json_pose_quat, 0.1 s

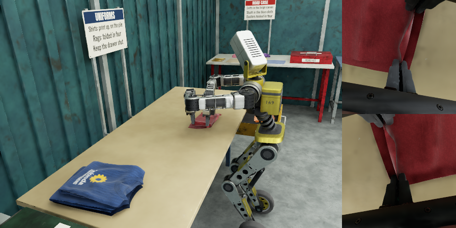R 319 78 856, 6 -4 -100, 1 -100 4, 3. L 420 78 855, -7 -2 -100, -1 100 -2, 3. Base. Camera -182 1711 1620, 40 -84 -37, -91 -41 -5
{"right": {"position": [0.319, 0.078, 0.856], "rotation": [0.018, 0.999, 0.007, 0.032], "gripper": 0.003}, "left": {"position": [0.420, 0.078, 0.855], "rotation": [0.034, 0.003, -0.999, 0.011], "gripper": 0.003}, "base": [0.000, 0.000, 0.000]}

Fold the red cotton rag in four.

{"right": {"position": [0.318, 0.079, 0.851], "rotation": [0.013, 0.999, 0.006, 0.030], "gripper": 0.005}, "left": {"position": [0.420, 0.074, 0.850], "rotation": [0.033, 0.003, -0.999, 0.008], "gripper": 0.005}}
